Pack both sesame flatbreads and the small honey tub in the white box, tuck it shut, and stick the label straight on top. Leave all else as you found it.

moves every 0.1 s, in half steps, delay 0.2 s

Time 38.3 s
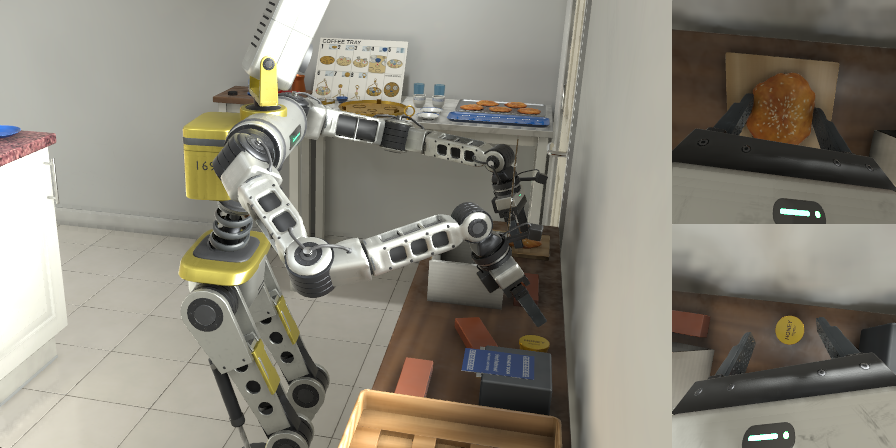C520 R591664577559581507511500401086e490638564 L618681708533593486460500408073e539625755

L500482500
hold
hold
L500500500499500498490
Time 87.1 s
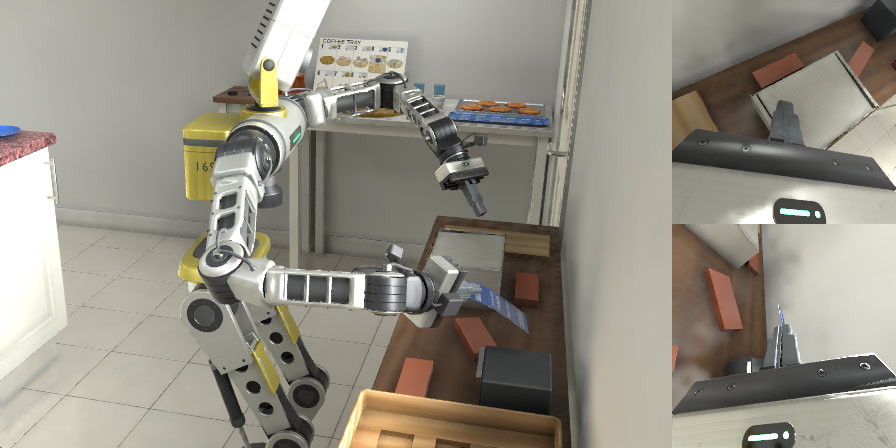C520 R562642560572526564537407497000e457637553 L582648667538571441416500445000e536598766

R524484603501484502500
R522484604502490501500
R517488606502496501500
R510490605501498502500
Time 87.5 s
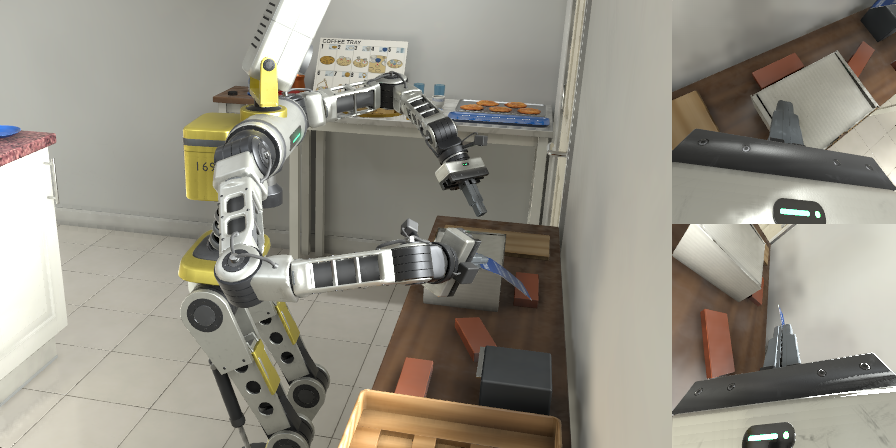C520 R567639580564527572538407501000e462638554 L582648667538571441416500445000e536598766

R506494605501504504500
R503498603499510504500
R499500602499514504500
R495502602502516506500
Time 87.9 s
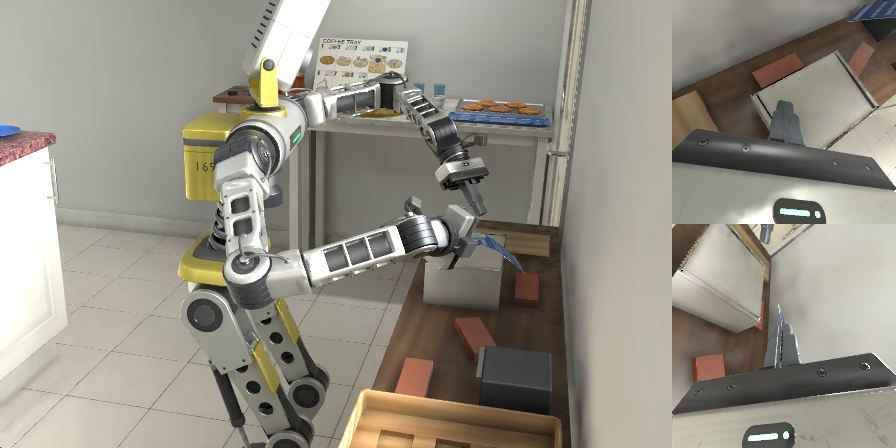C520 R569637607565529570540409500000e465639555 L582648667538571441416500445000e536598766

R493502596502516506500e525484499
R492502592499516504500e534500509
R492504594499516504500
R493502598501516504500
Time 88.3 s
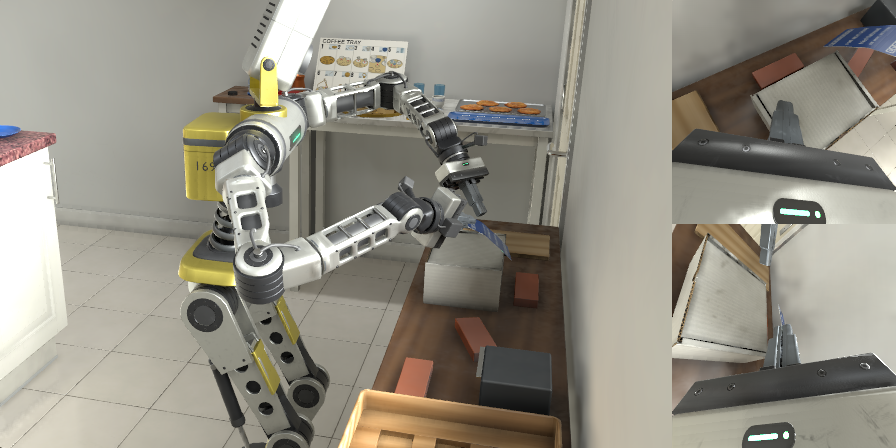C520 R568637627571531563543410496000e468637555 L582648667538571441416500445000e536598766

R496500587501516504500
R496500566501514504500
R497500538501508502500
hold
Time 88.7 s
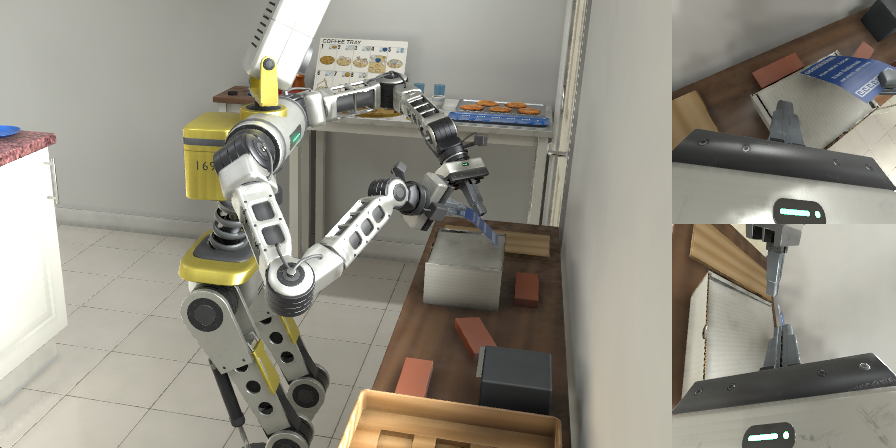C520 R567638648577533554546412489000e482650568 L582649667538571441416499445000e536598766

R501500502
hold
R500500500
hold
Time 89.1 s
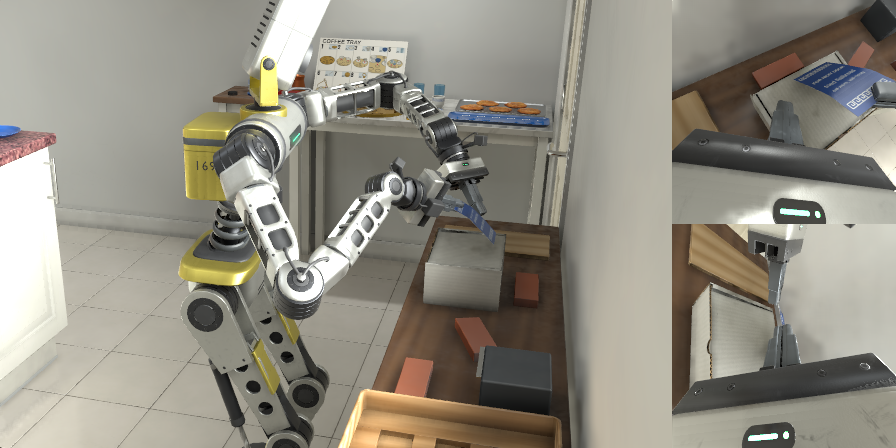C520 R567638650578533553545412489000e484652570 L582648667538571441416500445000e536598766

R499506498 L501500496
R499526498502500501500 L508502485500504500500
R498544499503498503500 L513506473500506500500
R492546500 L513508465500506500500
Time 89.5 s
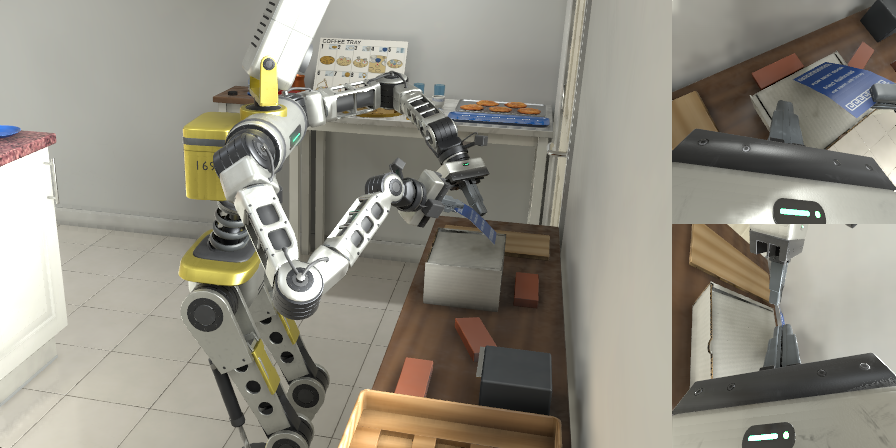C520 R566640650578533554546412488000e482652570 L583649665538571440416500446000e537598765

R486540502501500502500 L507508460
R484532503 L505506459
R487528504 L501508460
R488526503 L497514463
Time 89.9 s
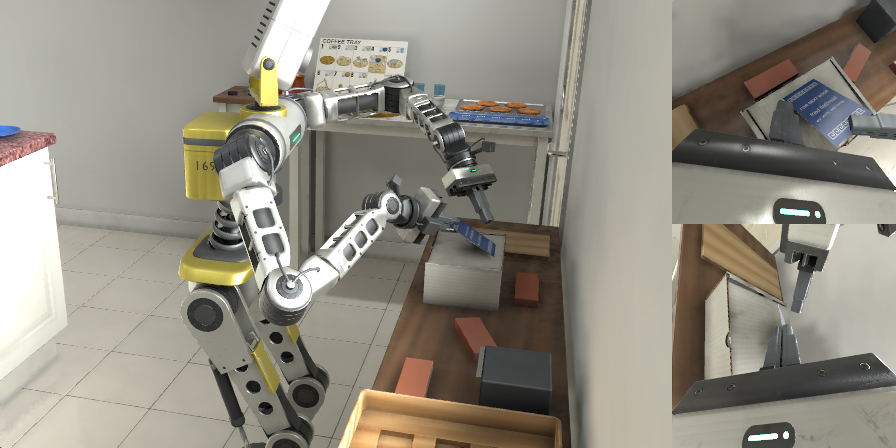C520 R564649650577534554547413488000e477655570 L585650657536571439414499449000e540599757

R490522503 L494520466
R492520502 L492522467
R492520502 L493522471
R494518502 L495518476
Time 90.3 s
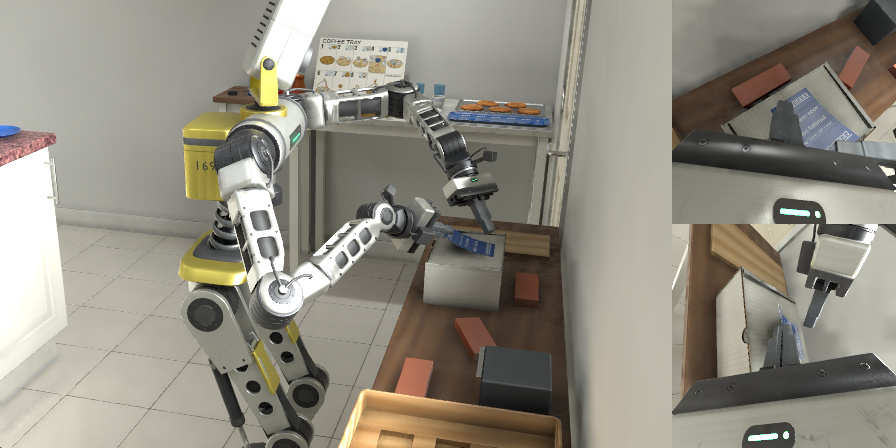C520 R562654651577534554547413488000e473658570 L584654649536571439414499449000e542602750

R498512501500500500514 L495516483
R502500499 L497518490
R498492501 L499520498
R483492505
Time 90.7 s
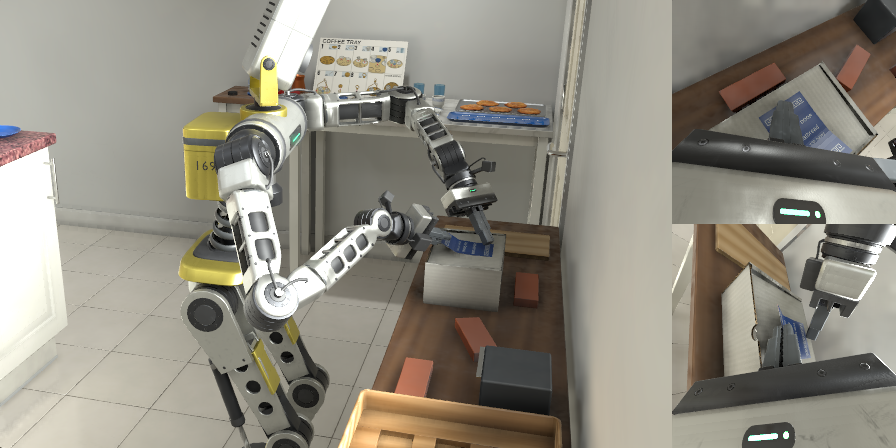C520 R561657651577534554547413488014e471659571 L583658645536571439414499449000e543603747

R459494510 L501506502
R439498514
R438512516
R465552515e443536527
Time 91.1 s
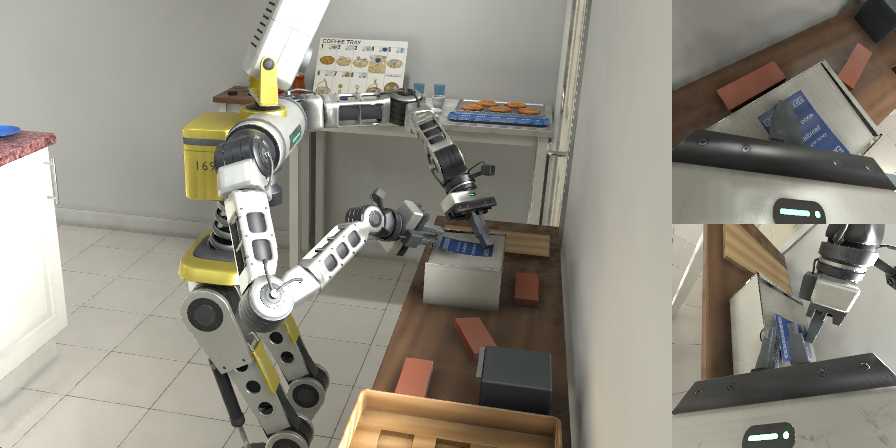C520 R555655652577534554547413488014e469659570 L583659645536570439414499449000e543605746

R493576511e444546544 L494506502
R507554504e467532535 L475506507e497494509
R508522500e489514518 L453506512
R506508498e498504507 L444508514
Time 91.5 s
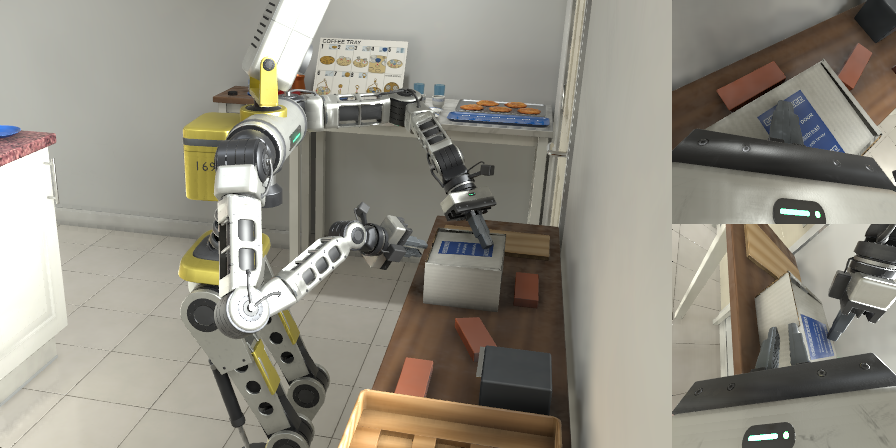C520 R549667655577534554547413488014e456667577 L581659645536570439414500449000e543604747

L440508516
L436508517
L439508514
L451508510
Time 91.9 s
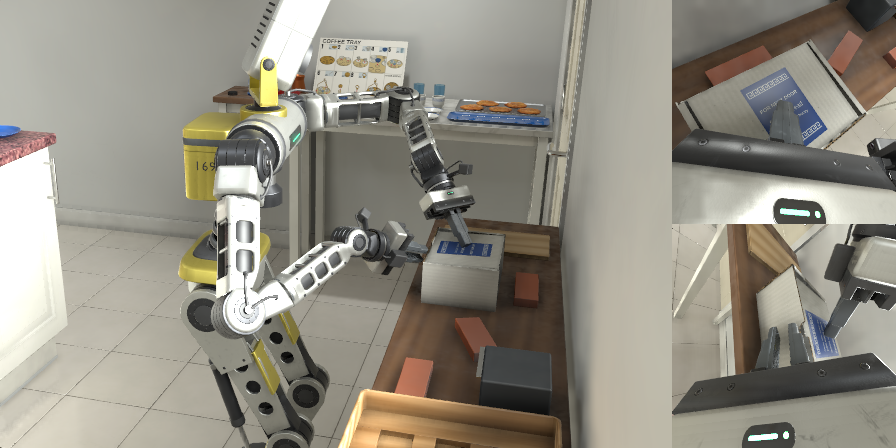C520 R549668655577534555547413488014e456668578 L568660649537570439414500448000e542606753

L463506509
L479506506
hold
hold
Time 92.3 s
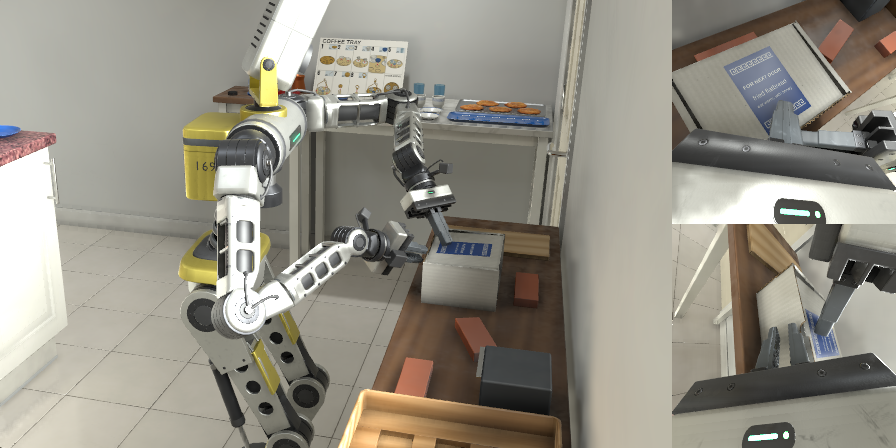C520 R549668655577534554547413488014e456668578 L561660650537570439414500448000e541607755

R488488501501500502500e493504506 L495472512501500502510e495472512
R477476499502500508509e488506510 L493438527501500502523e488450529
R480462489505500517500e508494493 L493426546e475450551
R491456478505500526506e536478475 L489438562500500500540e467462564
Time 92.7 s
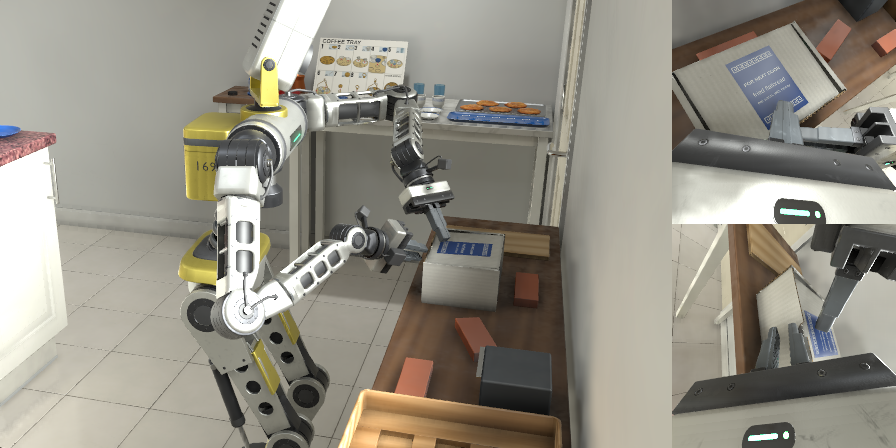C520 R548666655576535555549414488014e455668578 L560656652536570439414499448000e541605756

R496452472506500527500e548470465 L491444567e458468571
R494452473507500529507e549466467 L490448565
R494452473507500529500e548464471 L493468540
R496452472508498527504e545464474
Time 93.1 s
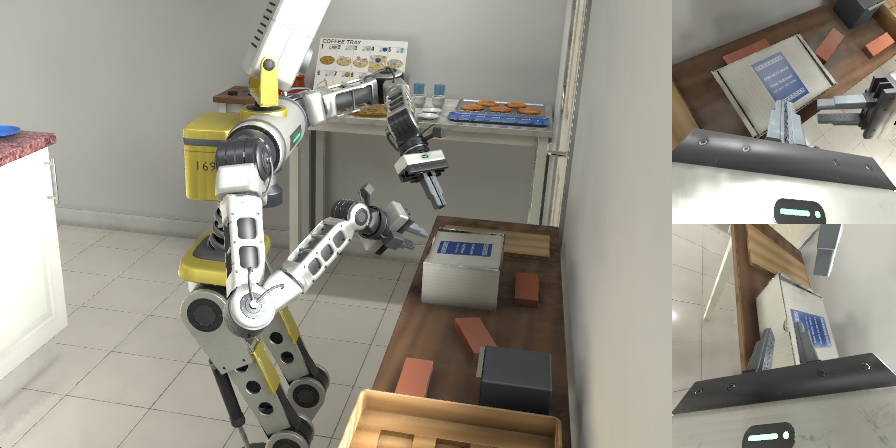C520 R545656650569546556564425484036e461664574 L558642666537570439415499448018e534596769

R497460476507498523500 L502500499
R497470482505500517500
R497484490
R499496498501500502500
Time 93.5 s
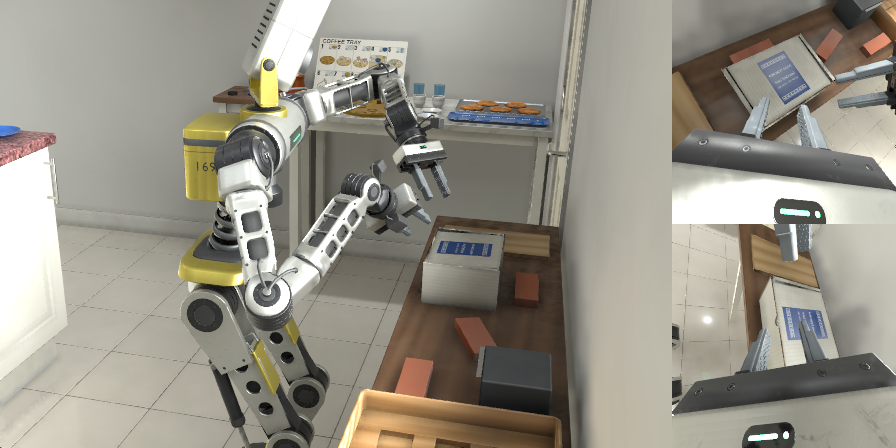C520 R544646644558556559578441480040e471656568 L557639669536570439414499448040e530594775

hold
hold
hold
hold
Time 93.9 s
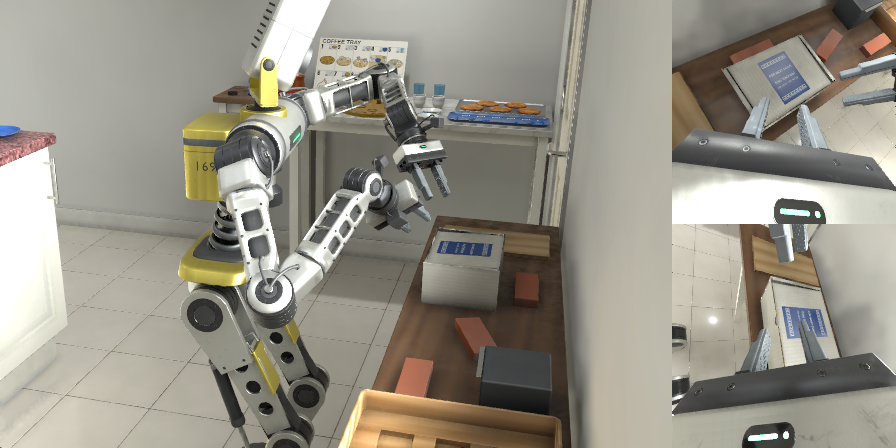C520 R544646644557557559579441480040e472655568 L557639669536570439414499448040e530594775

hold
hold
hold
hold
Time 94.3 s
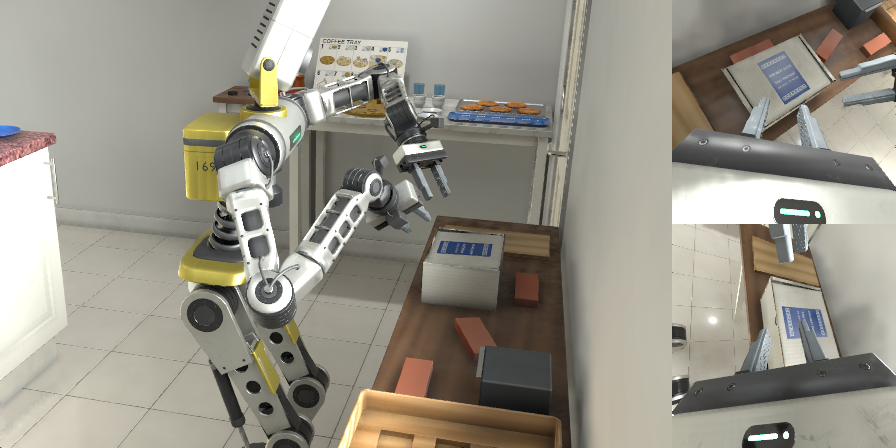C520 R544646644557556560579441480040e472655568 L557639669536570439414499448040e530594775

done
